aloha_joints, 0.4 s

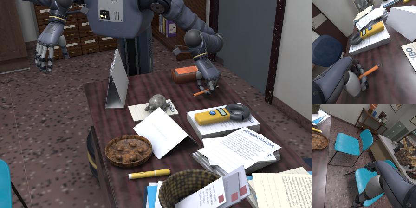R joints 107 12 -95 88 -109 80 -102, 589 34 973, 0 0 -100, 100 0 0, 96, tips 15 -12 123, 21 106 124, 4 106 125, -13 107 122, -28 104 102. L joints -32 36 40 137 24 -95 57, 304 493 779, 4 -5 -100, -52 -86 2, 0, tips 18 -38 105, 19 -56 107, 7 -44 63, -10 -42 57, -22 -41 52. Torso joints 574. Camera 1595 838 1527, -79 -34 -51, -38 93 -4
[-0.559, 0.636, 0.701, 2.394, 0.417, -1.665, 0.989, 0.00, 0.018, -0.038, 0.105, 0.019, -0.056, 0.107, 0.007, -0.044, 0.063, -0.010, -0.042, 0.057, -0.022, -0.041, 0.052, 1.867, 0.213, -1.663, 1.531, -1.910, 1.399, -1.778, 1.00, 0.015, -0.012, 0.123, 0.021, 0.106, 0.124, 0.004, 0.106, 0.125, -0.013, 0.107, 0.122, -0.028, 0.104, 0.102, 0.574]

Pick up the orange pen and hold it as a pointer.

[-0.502, 0.740, 1.043, 2.368, 0.893, -1.767, 0.925, 0.00, 0.020, -0.050, 0.097, 0.022, -0.041, 0.097, 0.007, -0.044, 0.063, -0.010, -0.043, 0.056, -0.021, -0.042, 0.051, 1.868, 0.213, -1.663, 1.533, -1.910, 1.400, -1.777, 1.00, 0.015, -0.012, 0.123, 0.021, 0.106, 0.124, 0.004, 0.106, 0.125, -0.013, 0.107, 0.122, -0.028, 0.104, 0.102, 0.573]
